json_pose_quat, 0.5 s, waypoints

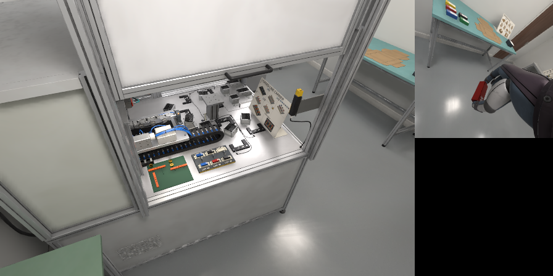R 289 -500 232, 1 0 -100, 33 -94 1, 25, tips 13 13 104, 13 63 105, 6 38 53, -8 36 47, -18 35 43. Base. Camera -2695 -1644 1252, 54 48 -69, 66 -75 0
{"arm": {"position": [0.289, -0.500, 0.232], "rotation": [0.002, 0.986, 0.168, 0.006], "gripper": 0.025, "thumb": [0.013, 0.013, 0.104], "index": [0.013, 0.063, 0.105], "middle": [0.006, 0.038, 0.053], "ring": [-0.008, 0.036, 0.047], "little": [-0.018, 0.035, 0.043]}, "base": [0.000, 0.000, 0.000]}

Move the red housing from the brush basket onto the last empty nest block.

{"arm": {"gripper": 0.010, "thumb": [0.014, 0.028, 0.102], "index": [0.014, 0.049, 0.102], "ring": [-0.009, 0.035, 0.047], "little": [-0.018, 0.034, 0.043]}, "base": [0.008, -0.027, -0.028]}
